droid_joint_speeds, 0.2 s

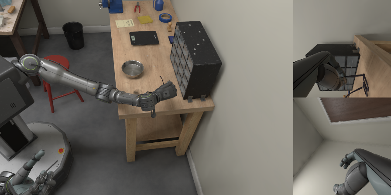R joints 55 6 107 15 -29 114, 725 -65 460, 19 75 64, 90 -39 19, 61, tips 18 16 148, 28 94 149, 8 95 149, -12 48 78, -25 47 71. L joints 52 37 69 -41 -96 3, 718 696 101, -43 72 -54, -73 -63 -26, 0, tips 18 -45 148, 20 -64 150, 8 -53 79, -12 -49 70, -26 -48 64. Torso joints 503. Camera 1079 -109 1094, -33 53 -78, 81 59 6

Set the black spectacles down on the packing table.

[0.00, 0.00, 0.00, 0.00, 0.00, 0.00, 0.47, 0.000, 0.000, 0.000, 0.000, 0.000, 0.000, 0.000, 0.000, 0.000, 0.000, 0.000, 0.000, 0.000, 0.000, 0.000, -0.04, -0.25, -0.27, -0.63, 0.26, -0.03, 1.00, 0.000, 0.000, 0.000, 0.000, 0.000, 0.000, 0.000, 0.000, 0.000, 0.000, 0.000, 0.000, 0.000, 0.000, 0.000, 0.000]
